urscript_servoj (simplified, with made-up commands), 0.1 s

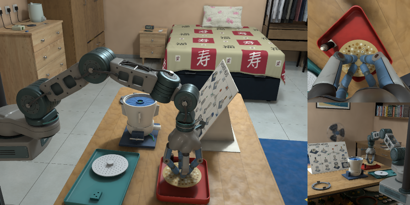R joints 30 -14 51 62 0 67 73, 687 -225 59, 0 0 -100, 0 -100 0, 17, tips 0 -18 157, 18 0 157, 0 18 157, -19 0 156. Torso joints 589. Base. Camera 554 -1037 675, 4 91 -41, 100 -4 1
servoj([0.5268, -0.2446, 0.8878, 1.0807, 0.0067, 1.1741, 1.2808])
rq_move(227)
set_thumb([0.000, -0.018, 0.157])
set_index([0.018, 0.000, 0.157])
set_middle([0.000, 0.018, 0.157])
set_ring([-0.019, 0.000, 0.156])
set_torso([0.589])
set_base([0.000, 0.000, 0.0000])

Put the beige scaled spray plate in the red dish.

servoj([0.5293, -0.2399, 0.9029, 1.0868, -0.0155, 1.1446, 1.2939])
rq_move(251)
set_thumb([0.000, -0.011, 0.154])
set_index([0.009, -0.001, 0.153])
set_middle([-0.001, 0.008, 0.152])
set_ring([-0.010, -0.001, 0.152])
